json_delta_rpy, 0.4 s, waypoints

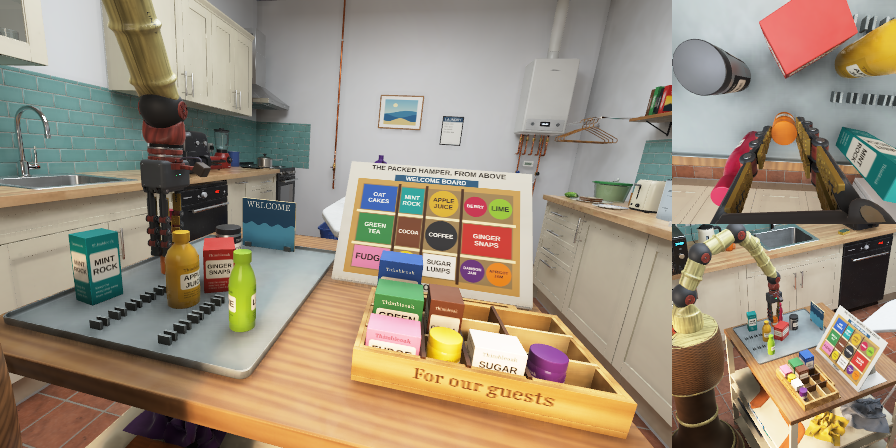R 603 135 69, 0 0 -100, -99 -12 0, 39. Base. Camera 39 -360 288, 95 22 -22, 24 -97 7

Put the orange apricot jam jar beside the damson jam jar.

{"arm": {"position": {"x": -2.8, "y": -10.6, "z": 71.0}, "grip": 0.25}, "base": {"forward": 0.1, "left": -0.1, "turn_left": 0.0}}
